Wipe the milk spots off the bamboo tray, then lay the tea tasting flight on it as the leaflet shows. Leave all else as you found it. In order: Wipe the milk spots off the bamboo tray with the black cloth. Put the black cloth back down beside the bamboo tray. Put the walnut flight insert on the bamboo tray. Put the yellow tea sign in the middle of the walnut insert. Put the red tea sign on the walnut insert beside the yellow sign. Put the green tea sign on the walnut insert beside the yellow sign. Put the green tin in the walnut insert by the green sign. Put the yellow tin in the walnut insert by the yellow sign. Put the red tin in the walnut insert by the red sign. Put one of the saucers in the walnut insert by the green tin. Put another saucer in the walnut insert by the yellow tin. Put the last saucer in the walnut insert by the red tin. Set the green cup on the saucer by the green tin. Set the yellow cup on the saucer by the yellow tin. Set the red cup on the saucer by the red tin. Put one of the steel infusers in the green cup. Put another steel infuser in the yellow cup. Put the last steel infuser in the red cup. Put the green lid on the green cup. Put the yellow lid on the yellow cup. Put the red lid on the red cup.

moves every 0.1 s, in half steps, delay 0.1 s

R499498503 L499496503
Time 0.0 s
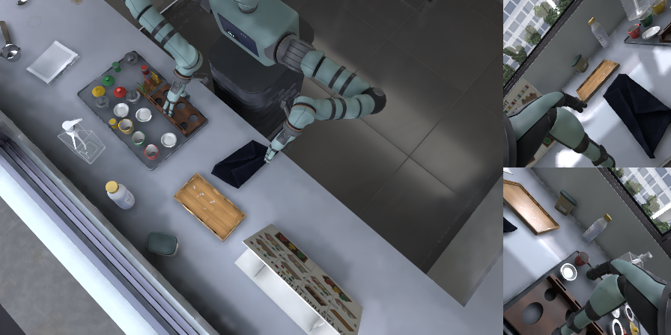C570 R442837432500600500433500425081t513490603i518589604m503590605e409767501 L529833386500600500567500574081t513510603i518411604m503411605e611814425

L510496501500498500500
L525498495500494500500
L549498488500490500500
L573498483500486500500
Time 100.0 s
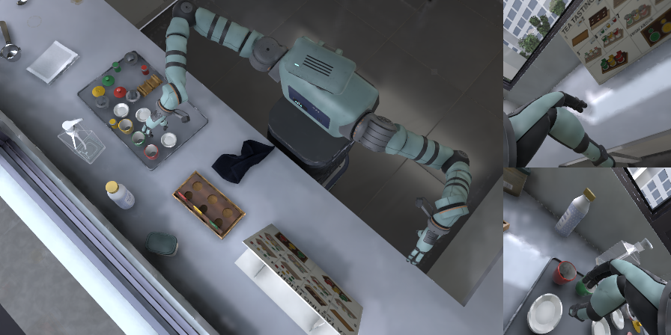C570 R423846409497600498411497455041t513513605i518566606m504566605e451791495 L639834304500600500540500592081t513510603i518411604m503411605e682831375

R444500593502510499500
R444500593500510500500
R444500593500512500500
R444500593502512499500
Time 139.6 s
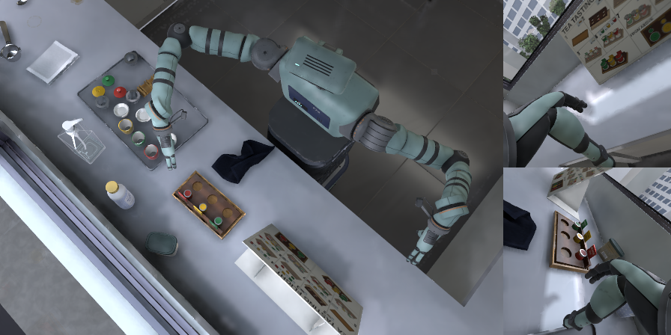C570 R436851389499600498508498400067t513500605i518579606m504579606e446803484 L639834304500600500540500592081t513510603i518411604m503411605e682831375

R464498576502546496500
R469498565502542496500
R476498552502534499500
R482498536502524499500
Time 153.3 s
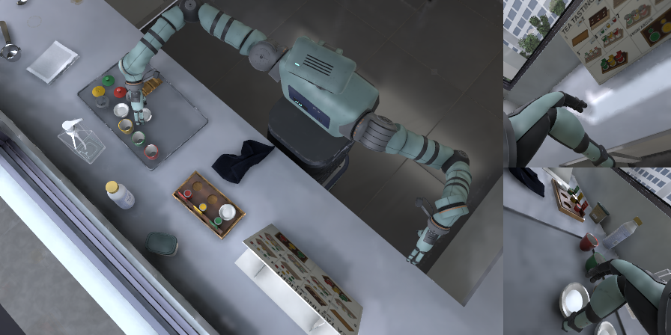C570 R405860435500600500494500400072t513497604i518581605m503582605e455798506 L639834304500600500540500592081t513510603i518411604m503411605e682831375

R503518501
R501508502t500504500m500498500
Rt500501500m500499500
hold
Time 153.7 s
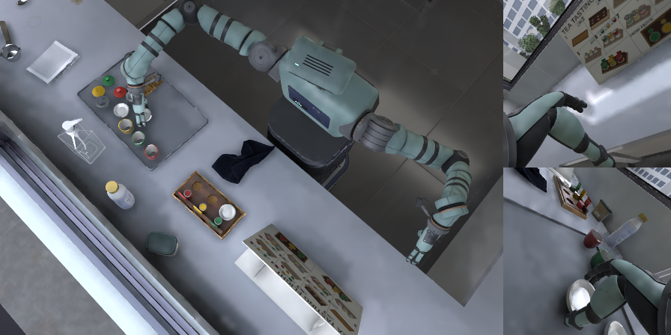C570 R405864434500600500494500400062t513502605i518577605m503577605e454800506 L639834304500600500540500592081t513510603i518411604m503411605e682831375

Rt500502500i500497500m500497500
Rt500508500i500492500m500492500
Rt500502500i500499500m500499500
Rt500506500i500497500m500498500
Rt500510500i500495500m500498500
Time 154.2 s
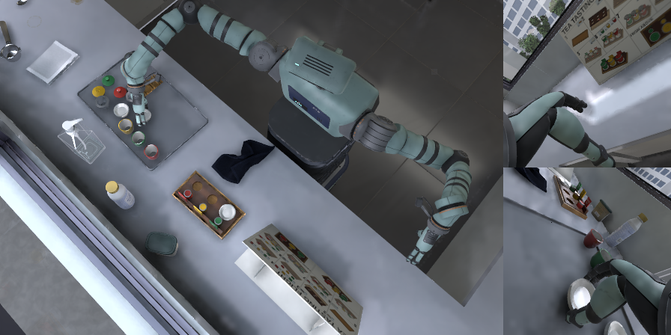C570 R405864434500600500494500400055t513505605i518572605m503573605e454800506 L639834304500600500540500592081t513510603i518411604m503411605e682831375

Rt500512500i500493500m500496500
Ri500493500m500495500
Rt500511499m500494499
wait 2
R503480501
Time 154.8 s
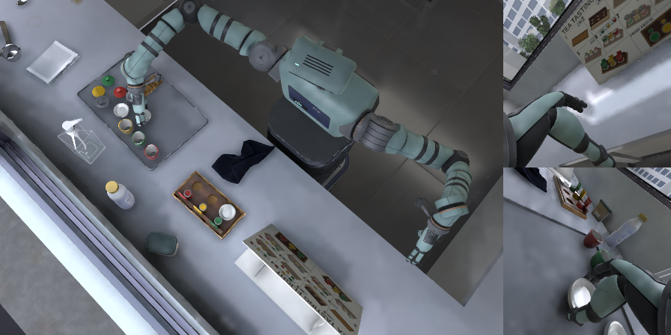C570 R405864434500600500494500400052t513507605i518571605m503573605e454800506 L639834304500600500540500592081t513510603i518411604m503411605e682831375

R509464495
R525456476
R542458454500498500500
R555470436500496500500
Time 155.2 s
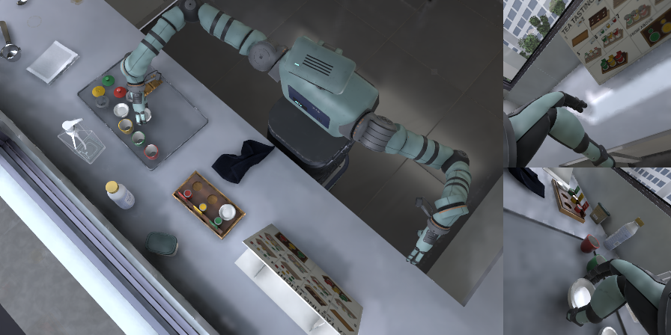C570 R407858432500600500494500400052t513507605i518571606m503573605e455798506 L638833304500600500540500592081t513510603i518411604m503411605e682831375

R564484424500494500500
R569492421500494500500
R569494421500496500500
R569494421499496498500e478512460
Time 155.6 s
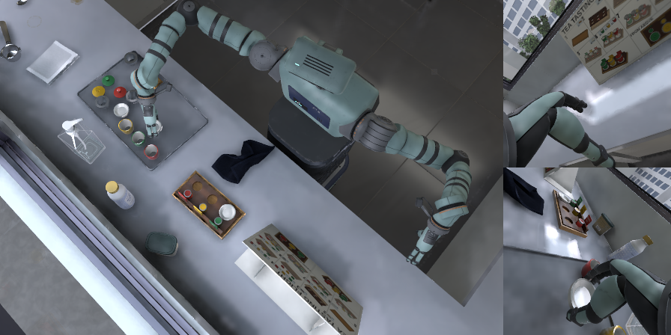C570 R420854416500600501498501400052t513507605i518571606m503573605e453799502 L639834304500600500540500592081t513510603i518411604m503411605e682831375

R570494423499494498500
R570492423498494501500
R567494422498496501500
R567494422499496498500
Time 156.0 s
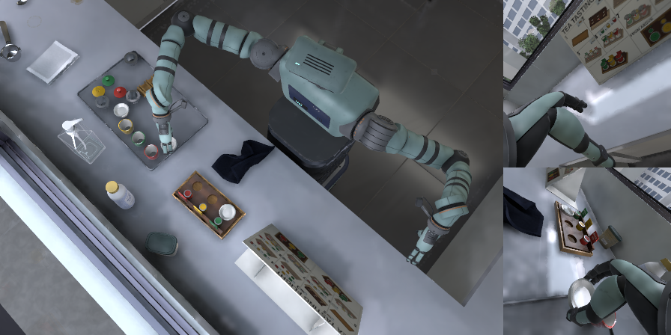C570 R434854401500600501501501400052t513507605i518571606m503573605e448802492 L639834304500600500540500592081t513510603i518411604m503411605e682831375

R569494421499494498500
R568494424498494501500
R568494424498496501500
R568494424498496501500e496506416
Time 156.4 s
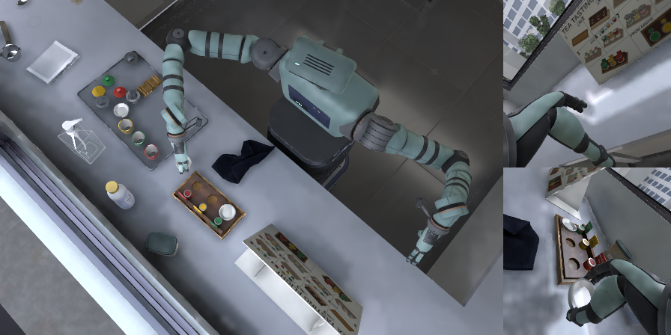C570 R450853381500600501505501400052t513507605i518571606m503573605e445806477 L639834304500600500540500592081t513510603i518411604m503411605e682831375

R568494424500494500500
R567494422
R565496426497496499500
R556506438498496501500
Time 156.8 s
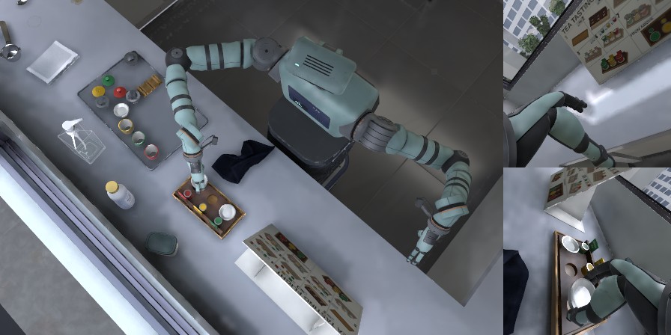C570 R465853363500600501509501400052t513507605i518571606m503573605e445807457 L639834304500600500540500592081t513510603i518411604m503411605e682831375

R542518453498496501500
R524524474
R509522492
R501510502
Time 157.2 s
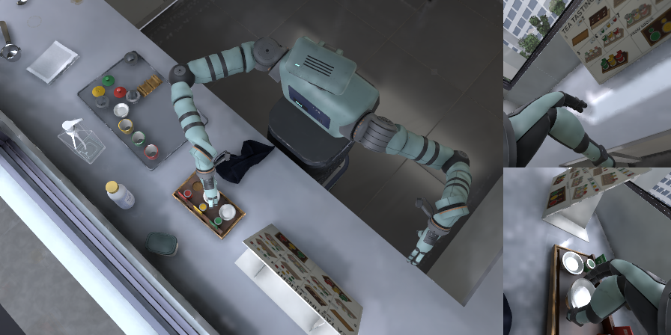C570 R475857352500600501511501401052t513507605i518571606m503573605e448811444 L639834304500600500540500592081t513510603i518411604m503411605e682831375

hold
hold
R499498503
hold
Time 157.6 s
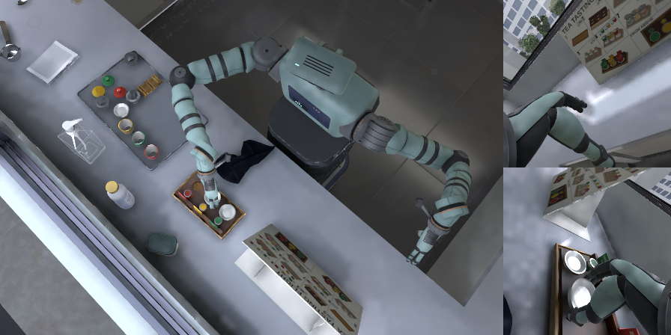C570 R475858351500600500511500401052t513507605i518571606m503573605e448812444 L639834304500600500540500592081t513510603i518411604m503411605e682831375

hold
R499496505
hold
hold
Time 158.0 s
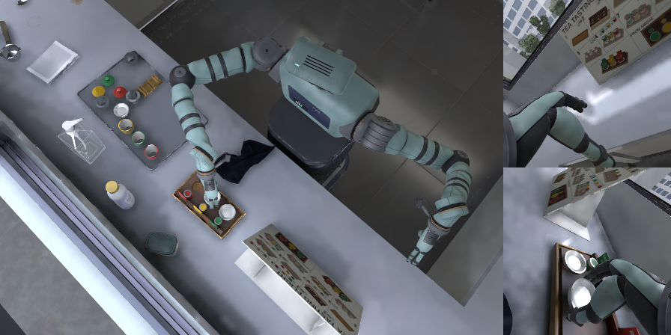C570 R475858352500600500511500401052t513507605i518571606m503573605e448812445 L639834304500600500540500592081t513510603i518411604m503411605e682831375

R499498503
hold
hold
R499496503
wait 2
R499498503
R498504501
R499508498
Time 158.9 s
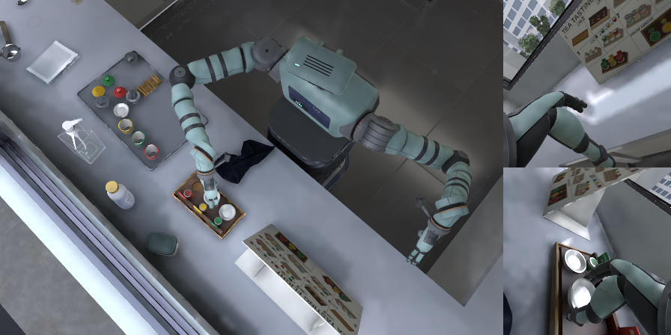C570 R474859352500600500511500401052t513507605i518571606m503573605e448812445 L639834304500600500540500592081t513510603i518411604m503411605e682831375

R500508500i499494500m501495500
R501508502
R502508503
R499506503
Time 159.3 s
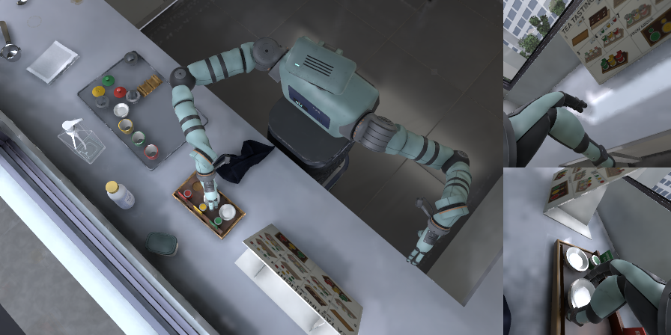C570 R474861351500600500511500401052t513507605i518571606m503573605e448813444 L639834304500600500540500592081t513510603i518411604m503411605e682831375

R499502503
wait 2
Rt500509500m501496500
Rt500504500i500498500m500498500
R499496503t500499500i500501500m500501500
R499494503t500499500
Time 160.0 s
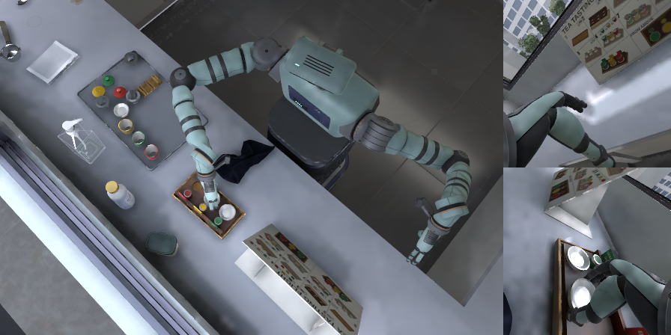C570 R474862351500600500511500401053t513507605i518571606m504573605e448814444 L639834304500600500540500592081t513510603i518411604m503411605e682831375

R499482503t500498500i500502500m500502500
R501470502t500498500i500502500m500503500
R502460503t500495500i500505500m500505500
R496454509500502500500t500497500i500503500m500502500
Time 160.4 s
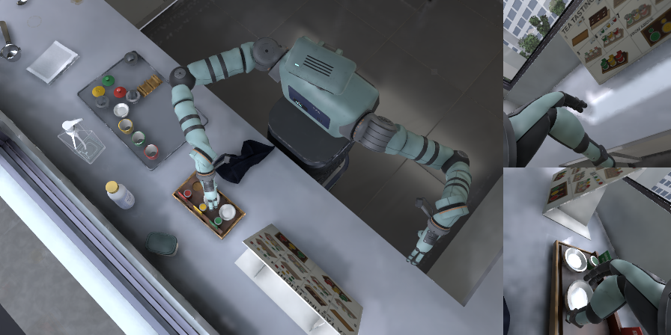C570 R474859351500600500511500401057t513505605i518573606m503575606e448812444 L639834304500600500540500592081t513510603i518411604m503411605e682831375

R480460524500508500500t500493500i500507500m500505500
R459472541500516500500
R442484559500524500500t500496500
R431492572500530500500
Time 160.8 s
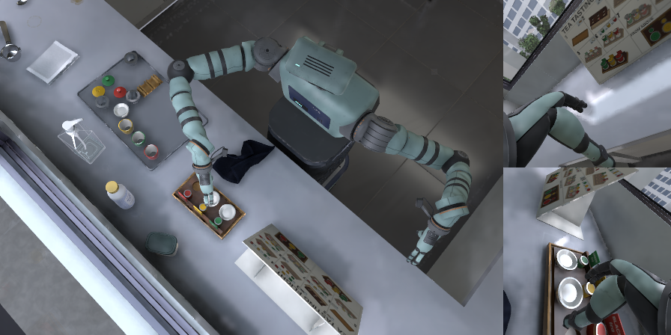C570 R471852354500600500507500400067t513499605i518579606m503579606e446807450 L639834304500600500540500592081t513510603i518411604m503411605e682831375

R429496576500532500500
R428496574502532499500
R428496574502532499500
R426498575500530500500
